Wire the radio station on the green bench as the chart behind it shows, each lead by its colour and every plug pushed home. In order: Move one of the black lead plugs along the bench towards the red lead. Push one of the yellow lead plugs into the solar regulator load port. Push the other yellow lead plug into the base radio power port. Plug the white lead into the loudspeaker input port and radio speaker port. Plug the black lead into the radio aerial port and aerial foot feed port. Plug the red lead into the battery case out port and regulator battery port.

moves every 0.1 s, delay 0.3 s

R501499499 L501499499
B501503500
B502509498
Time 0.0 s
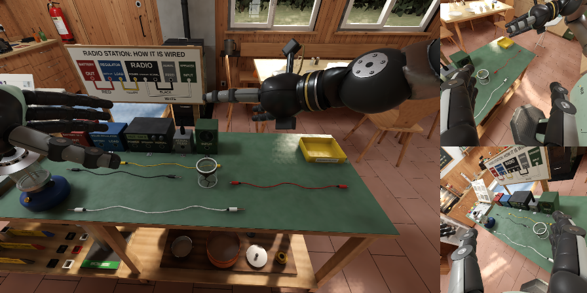C540 R509548347433544560574544551126t500425645i523574647m500574647r477574647e625543296 L455541311578548541551491414126t500576645i523426647m500426647r477426647e354549234

B504518496
B506528495
B509537494
B510544492
B512551491
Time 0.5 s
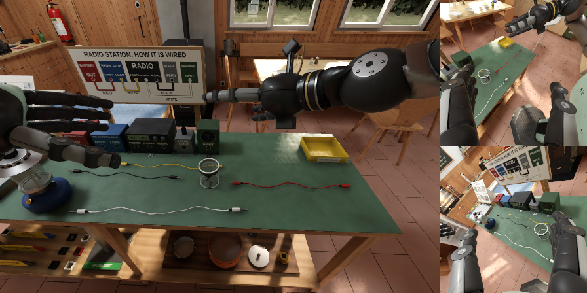C540 R508548347433543560574544551126t500425645i523574647m500574647r477574647e624544297 L454541311577548541551492414126t500576645i523426647m500426647r477426647e354549234

B513556490
B514560489
L498500498 B515562488
B516566488
B516566488
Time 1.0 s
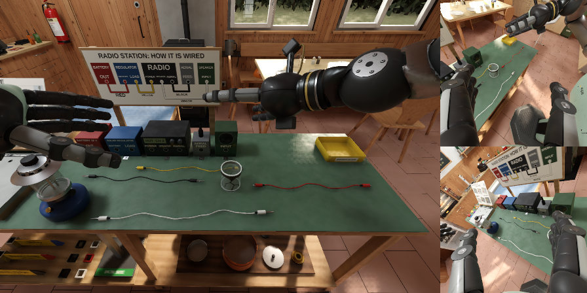C540 R509548347433544560574544551126t500425645i523574647m500574647r477574647e627544297 L455541311578548541551491414126t500576645i523426647m500426647r477426647e357549233

B515566488
B515563489
B514559489
B513554490
B511548491
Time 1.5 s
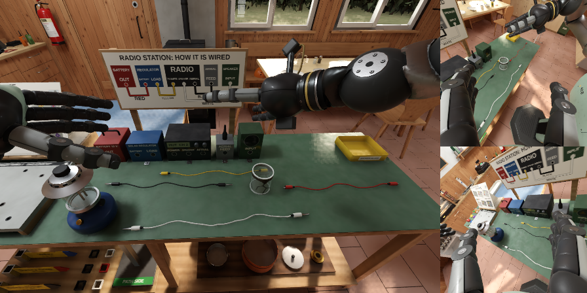C540 R509548347433544560574544551126t500425645i523574647m500574647r477574647e628543296 L455541311578547541551491414126t500576645i523426647m500426647r477426647e358549233

B509542492
B508534494
R502499498 B506525496
B504517497
B502508498
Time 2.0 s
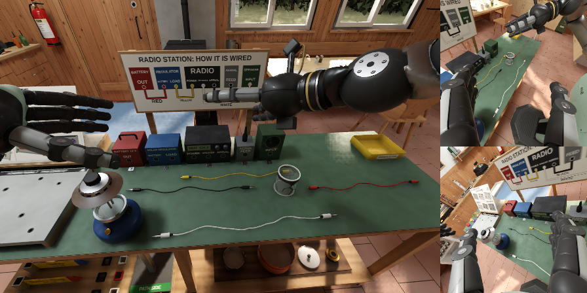C540 R509548347433544560575543551126t500425645i523574647m500574647r477574647e627543296 L455541311578547541551491414126t500576645i523426647m500426647r477426647e357549233

hold
L503499499
hold
hold
hold
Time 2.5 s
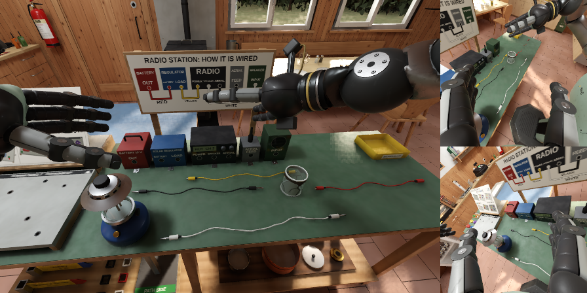C540 R509548347433544560574544551126t500425645i523574647m500574647r477574647e625544296 L455541311578548541551491414126t500576645i523426647m500426647r477426647e354549234

hold
hold
hold
Li500499500r500499500
Li500493497r500493497
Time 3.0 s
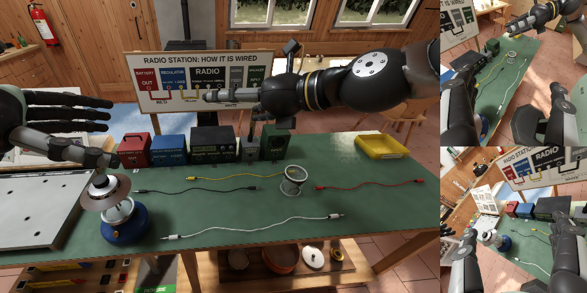C540 R509548347433544560574544551126t500425645i523574647m500574647r477574647e625543296 L455541311578548541551491414126t500576645i523426647m500426647r477426647e354549234

Li500486493r500486493
Li500482490r500482490
Li500479487r500479487
Li500484489r500484489
Li500489492r500489492
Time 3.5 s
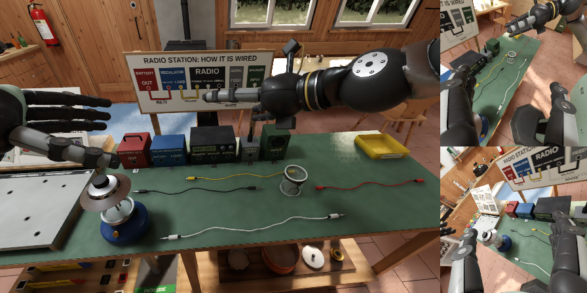C540 R509548347433544560574544551126t500425645i523574647m500574647r477574647e625543296 L455541311578548541551491414126t500576645i523417643m500426647r477417643e354549234

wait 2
Ri500501500r500501500
Ri500508497r500508497 Li500498498r500498498
Ri500514493r500514493
Ri500524485r500524485
Ri500520487r500520487
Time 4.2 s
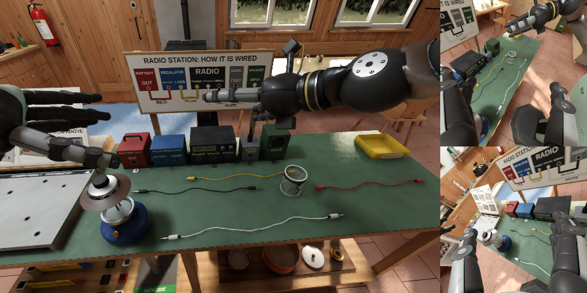C540 R509548347433544560574544551126t500425645i523575647m500574647r477575647e625543296 L455541311578548541551491414126t500576645i523399631m500426647r477399631e354549234

Ri500515489r500515489
Ri500508494r500508494
hold
hold
R499503501495502503500t500503500m500498500 L504500502496499498500t500497500i500498498m500503500r500498498
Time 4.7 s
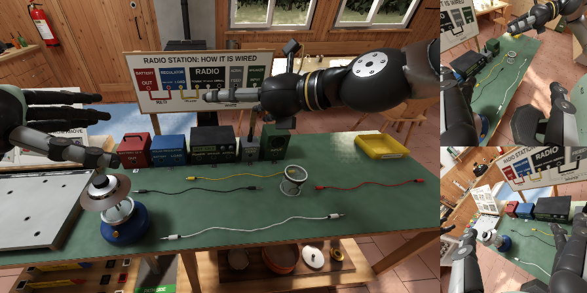C540 R509548347433544560574544551126t500424645i523600632m500574647r477600632e625543296 L455541311578548541551491414126t500576645i523399631m500426647r477399631e354549234

R498506502490505505500t500506500m500494500 L508501505491498496500t500494500m500506500
R497509504488506506500t500509500m500491500 L510501507489497494500t500491500m500509500
R496509504488506506500t500511500m500490500 L510501507488496494500t500490500i500498498m500510500r500498498
R496510503486507507500t500510500m500489500 L512502507487496495500t500490500m500511500
R496510503485508508500t500508500m500489500 L513502508486496494500t500492500m500511500
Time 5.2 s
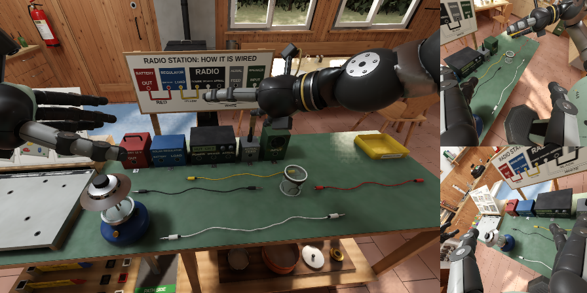C540 R508550348434546559574552542123t500428645i523603629m500569647r477603629e623544298 L457541313579548539552481417123t500571645i523399631m500431647r477399631e354549238

R496512504483510508500t500506499m500489499 L515504509484495494500t500493500m500511500
R495515505481511508500t500506499m500489499 L517505510481494494500t500494500m500511500
R495517506479513509500t500506499m500489499 L519506512479493493500t500494499m500511499
R495519506477515510500t500507500m500489496 L521508513477492493500t500493499m500511495
R495521506475517510500t500508500m500489491 L523511513475490494500t500492499m500512490
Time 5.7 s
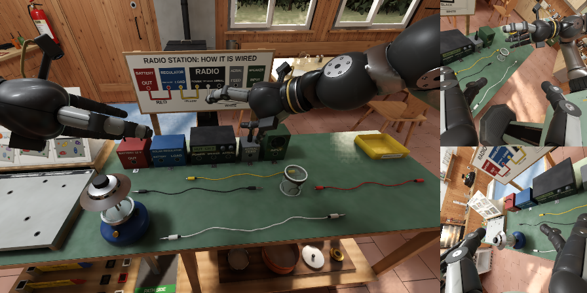C540 R505557350436554554570570512095t500441645i523603629m500553647r477603629e619544302 L464543318581549532555453431095t500559646i523400632m500447647r477400632e356549249

R494523506474520510500t500509500m500489487 L525513514472489495500t500492500m500511487
R495525506472523510500t500509498m500490488e487495510 L527516514470487496500t500491497m500510488e519498537
R495528506471526510500t500509494m500490492e487492509 L529519515468485497500t500491495m500510493
R496529506470529510500t500509492m500490497e486491509 L530523515466483498500t500490492m500510497
R497532506469532509500t500509489m500490499e485492510 L530526516465481500500t500491489m500510499
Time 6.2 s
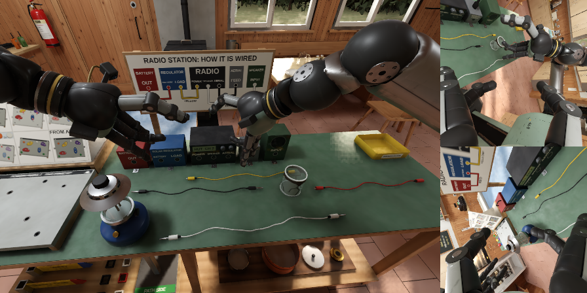C540 R502569354441567546550575456067t500450645i523603629m500535636r477603629e612546309 L476550326583552521556422472067t500550645i523400632m500465636r477400632e362550268

R499533506469535508500t500510488m500495500e483491510 L529530517465478502500t500490488m500506500
R500535505470538507500t500510491m500495500e480492511 L529534517464476503500t500490491m500505500
R502534505472540505500t500509495e481490510 L525537516465474504500t500492495
R504534505473542504500t500507499e479487509 L522539515467471506500t500493499
R506532505475544503500t500506500e479487508 L517539516469469507500t500494500
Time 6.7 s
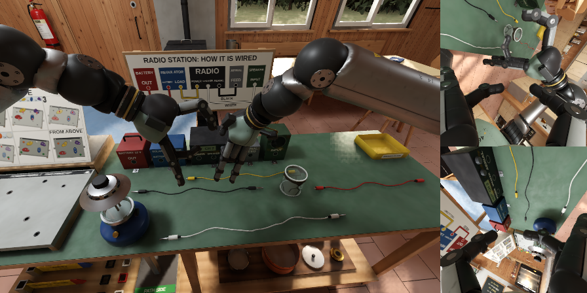C540 R501588357454582535495537407039t500466632i523603629m500523631r477603629e604541313 L492565335577563512551428546038t500534632i523400632m500478631r477400632e376550289

R507530505478546502500t500507501e478488508 L513541517470467508500t500494502
R506525505481547500500t500504499i500499501m500496498r500499501e473485509 L510547517472466509500t500498502i500498498m500505498r500498498e528496517
R506517505484546499500t500501500i500500499m500500499r500500499e470484509 L505550516474466510500t500502503m500500499e525488513
R507512505486546497500t500502500m500501500e468483508 L499550518476464510500t500500503m500499500e525493514
R509514505488545495500t500502499i500499500m500496499r500500499e466484507 L495544519479465509500t500498502i500496496r500496496e523493513
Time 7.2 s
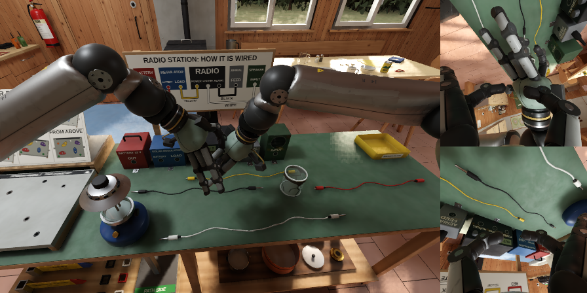C540 R506610360473593523423493436027t500476629i523603629m500520631r477603629e595536318 L501584345564576512511476596026t500523626i523400632m500480631r477400632e393552303

R510513506492542495500t500501500i500502498m500501501r500504496e470487506 L490538520483466507500t500497502i500496496r500496496e521495509
R512514506495542495500t500501500i500501499r500502498e473492505 L486531521486466506500t500498503e517491508
R510511505497540496500i500505496r500505496e473493505 L486524522490465505500r500499499e516493506
R509512502499539494500i500504496e470495506 L485517524492465505500t500499501e518491507
R512510504501535493500e473495505 L478515519494469506500e513491504
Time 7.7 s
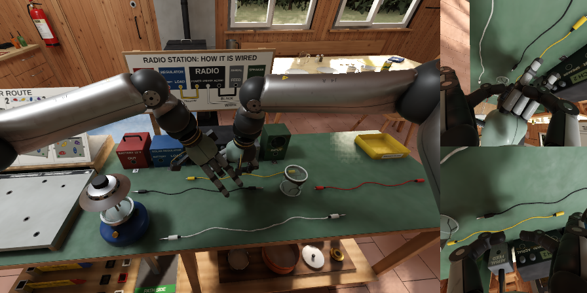C540 R514621365493599515402490515022t500478629i523597634m500518630r477598633e583530320 L496608356542590515449509586025t500522628i523400632m500480631r477397629e403547308

R512508505501531495500i500504496e478497503 L477512518496471505500t500501499e509496504
R512506505502528496500r500502498e484502503 L477510517498474503500e507501503
R512504504503524496500i500507494 L478508515499478502500
R511503503503522497500e489504503 L479506513500479502500
R508503503503519497500i500504496r500502498e487498501 L481505512500482502500e504497501
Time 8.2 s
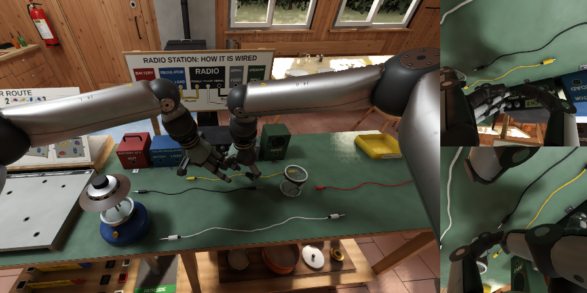C540 R520627368510599512431498573024t500478629i523598633m500520631r477601630e572527322 L485618368523595523410511541024t500521629i523401632m500480631r477399631e409544310

R508502503503517498500i500501499e488498501 L482504510500484502500e504492500
R508501502503515498500r500503497 L482502510501485501500e502495500
R508500503503514498500i500502498 L483501509502486501500
R506500503503512498500 L484501508502488501500
R503500500502507499500 L490501504501493500500
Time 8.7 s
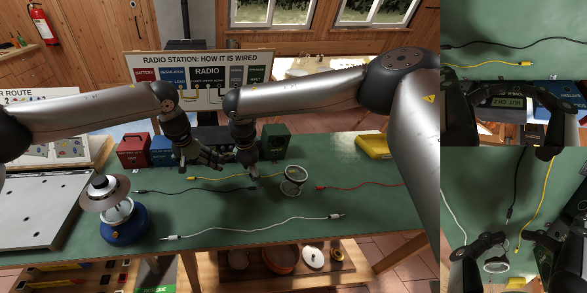C540 R526629370520597512464496593024t500478629i523601631m500520631r477601631e567527323 L474621376510595529401508506024t500522629i523401632m500480631r477399631e410543310

L497499500500497500500
R500499499500500500500
hold
hold
hold
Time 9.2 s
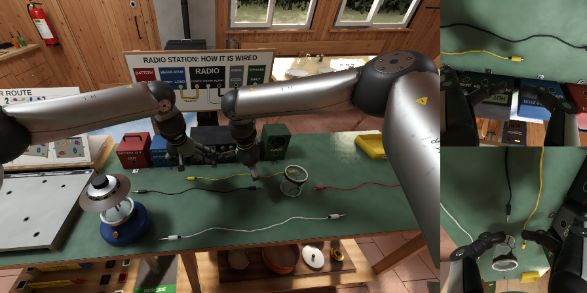C540 R528629371524596512478494597024t500478629i523601631m500520631r477601631e566529323 L468622379505595531401508491024t500522629i523401632m500480631r477399631e409543310

hold
R500499498
R500498497 L500499498
hold
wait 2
R501508499
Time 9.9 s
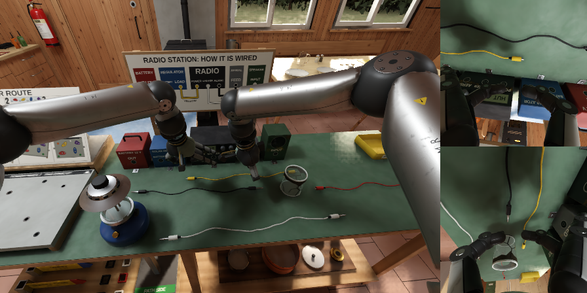C540 R528629371524596512478494597024t500478629i523601631m500520631r477601631e565528323 L468622379505595531401508491024t500522629i523401632m500480631r477399631e409543310

R501517498
R500527498500501500500 L500499499
R500533497
R500529497
R501520498501500500500
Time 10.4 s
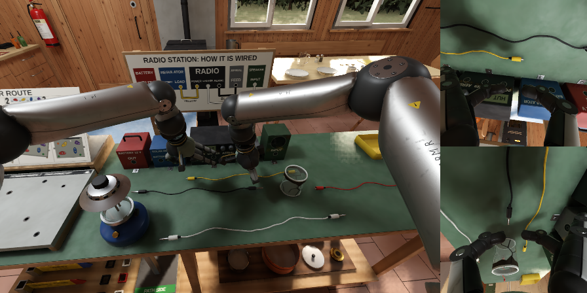C540 R528634371524596511478494597024t500478629i523601631m500520631r477601631e565531324 L468622379505595531401508491024t500522629i523401632m500480631r477399631e409543310

R501510499
hold
hold
hold
R502506499500499500500e496503501
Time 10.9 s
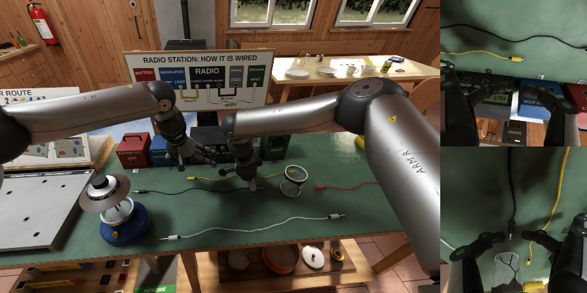C540 R528646370524596512478494597024t500478629i523601631m500520631r477601631e564539326 L468622378505595531401508491024t500522629i523401632m500480631r477399631e409543310

R503513499500498500500e497505501
R503515499500498500500
R503515500500498500500
R502514499
R500511498
R500507499
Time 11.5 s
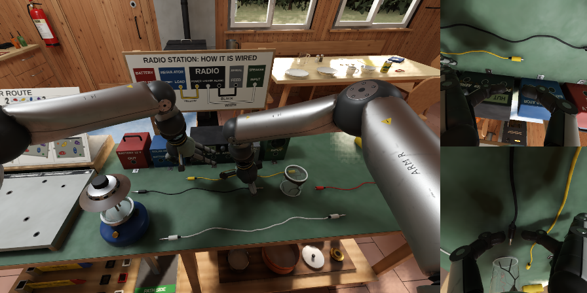C540 R529651370524596512476494597024t500478629i523601631m500520631r477601631e563541327 L468622379505595531401508491024t500522629i523401632m500480631r477399631e409543310

hold
Rt500499503
hold
Rt500499504
Rt500498504i500502498
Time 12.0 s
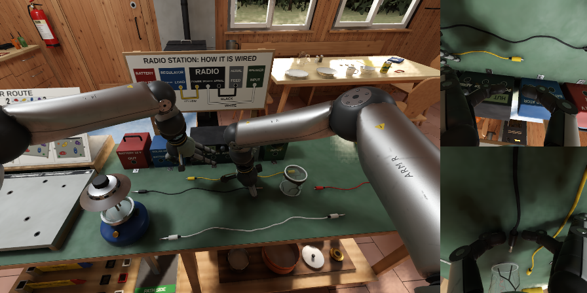C540 R530654371524596512475494597023t500479627i523601631m500520630r477601631e563544328 L468622379505595531401508491024t500522629i523401632m500480631r477399631e409543311

Rt500499503m500499500r500502498
R499503500t500503502m500495500
R499502500
R499501500m500495500
R500501499t500503502m500495500
Rm500495500
Rt500502501m500495500
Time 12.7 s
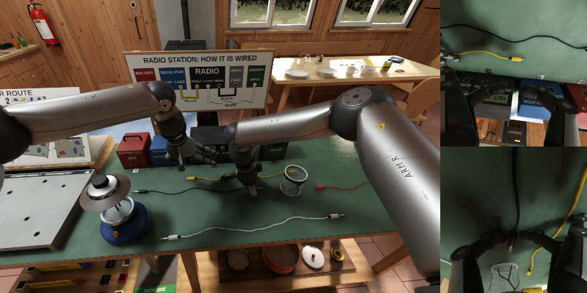C540 R530654371524596512475494597017t500481627i523600631m500516630r477600632e563544327 L468622379505595531401508491024t500522629i523401632m500480631r477399631e409543310

Rt500503501m500495500
R500502500t500499500i500502498m500498499
Rt500502499i500500499m500495496r500500499
Rt500504498i500497503m500492494r500497503
Rt500505498i500494505m500492495r500494505
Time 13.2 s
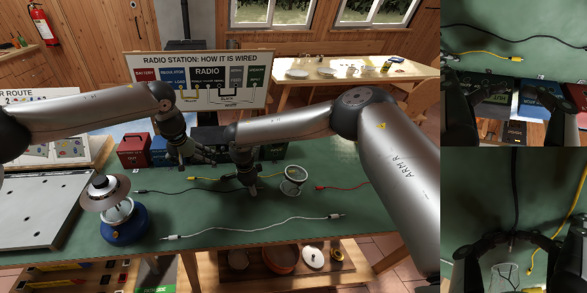C540 R530654371524596512475494597010t500483628i523600631m500511631r477600632e563543327 L468622379505595531401508491024t500522629i523401632m500480631r477399631e409543310

Rt500506498i500493506m500491496r500494504
Ri500492506m500492497r500494504
Ri500492506r500495503
Rm500491496r500493504
Rt500506498r500493504
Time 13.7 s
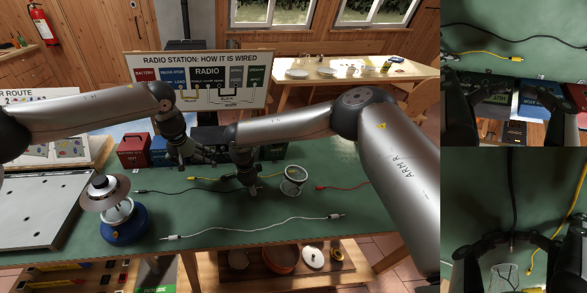C540 R529654371523596513475493597009t500483627i523598633m500510629r477593637e564543327 L468622379505595531401508491024t500522629i523401632m500480631r477399631e409543310

R501498498t500510496m500485492 L500502500
R501489498t500515492m500478485r500495502 L500506502
R502480496t500516491m500477483r500496502 L501511505
R503474492500498500500t500514493i500495503m500480487r500495502 L501514506
R507476481500496500500t500510495i500495503m500485492r500493503 L501518508
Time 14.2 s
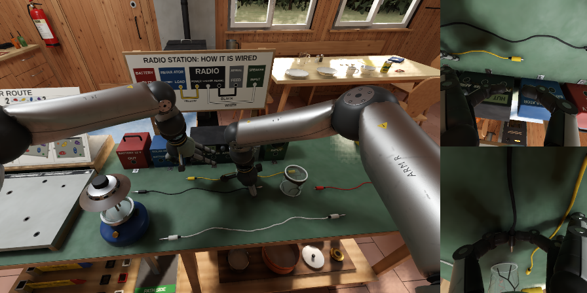C540 R530653371523596513475493597008t500484628i523595636m500509630r477584642e564543327 L468622379505595531401508491024t500522629i523401632m500480631r477399631e409543310

R512482466500493500500t500508496i500495503m500488494e523480492 L501522510500499500500
R516489455500491500500i500495503r500497501 L501524511
R518491450500490500500 L501524511501499500500
R520492451499489500500t500510495m500485491r500501500 L501523510
R524493454499489499500t500511493m500483489r500502500e531491487 L500521508501499500500
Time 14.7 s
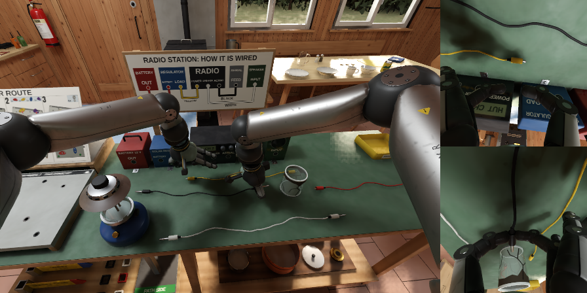C540 R534642360522596515467493594007t500485629i523586641m500510631r477576646e572534324 L468633384504595531401508490024t500522629i523401632m500480631r477399631e413548312

R531494459500490499500t500513492m500481487e534492484 L500519506
R539495466500492500500e544496478 L500517503
R545497476499494500500t500511494i500499500m500484490r500499500e547502474 L501513501
R551498484499495499500t500509495m500486492e552506468 L500513500
R553499491500496499500t500508495i500499500m500488493e553510462 L500512500
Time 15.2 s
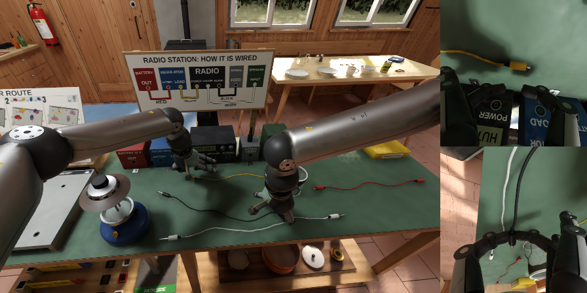C540 R548639335519596520449493586007t500485629i523584643m500509630r477578645e592528316 L468645389504595532401508489024t500522629i523401632m500480631r477399631e418556314

R552501498500498500500i500497501e549512458 L499511499
R552502504500499500500e546521456 L499509495
R551502510500500499500i500496501e538527460 L500504488500500499500
R548502514500501499500t500510494m500485491r500501500e527525467 L501500481t500500501
R547503519500502499500t500508495i500498501m500488493e520524473 L501500477
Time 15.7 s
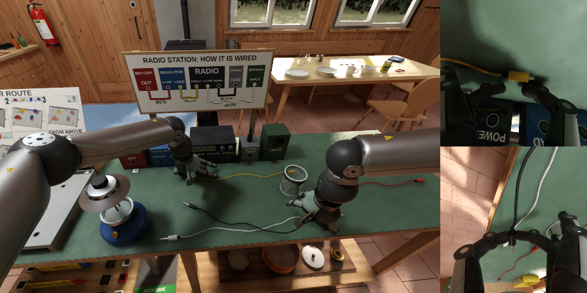C540 R576639331517596520443493582007t500485629i523581644m500510631r477577645e620532297 L468652390504595532401508489024t500522629i523401632m500480631r477399631e419560314

R545505523500504499500t500510494m500485491 L501500476
R543507528500507499500t500511493m500483489 L502500477
R537509533501511499500t500513492m500481487e496507510 L501500483
R528512536501514499500t500514490m500479485 L500500492t500501501
R522514533500514500500t500516489m500477483 L499500497
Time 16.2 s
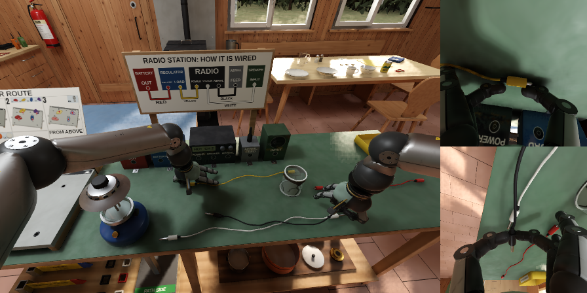C540 R602641341518597519447494584007t500485629i523578645m500510631r477578645e635545279 L469653380504595532401508489024t500521628i523401632m500480631r477399631e413561313

R512513524501510500500m500476483e488507522
R507514514501507500500e492512515
R503515505501505500500e493508512
R500511501t500513491i500499500m500479487r500499500e495504508 Lt500501502
R499507499500501499500t500512492m500481488e497503506 Le503499502
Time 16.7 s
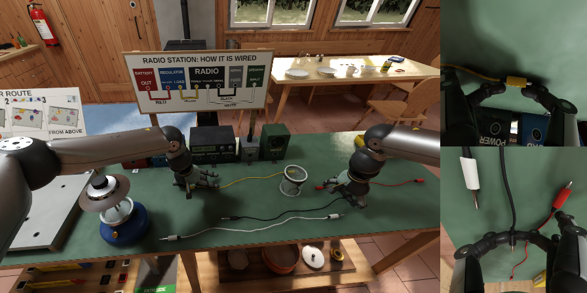C540 R615649357522597514466494594007t500485628i523577645m500509630r477578645e631548287 L470653377504595532401508489023t500521628i523401632m500480631r477399631e411561312

Rt500514491i500496502m500479486
Rt500515490i500496502m500477484
R500504499t500516489m500476483r500501500 Lt500501501
R499504499t500509495i500498501m500485492 L499498501
R499505499t500501500i500499500m500498500r500499500 L499490502
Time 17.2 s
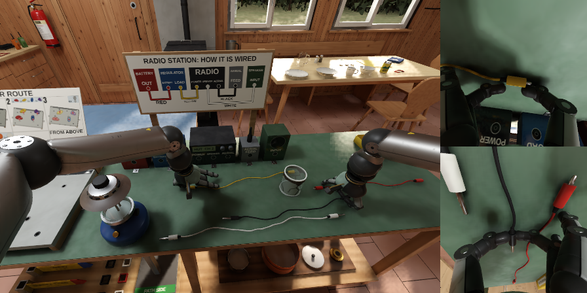C540 R616652359522596516470491595007t500485628i523581643m500509630r477577645e630550289 L470653377504595532401508489024t500521629i523401632m500480631r477399631e411560313

R499506499t500499500m500500501r500499500 L499484502500498500500t500501500
Ri500498501m500500499 L500483500500495500500t500500499
R499505498t500499499i500498502m500500499 L501486498500491500500
Rt500499499i500498501m500500498 L501492498499487500500
Rt500496499i500496502m500504499 L501496499499484500500
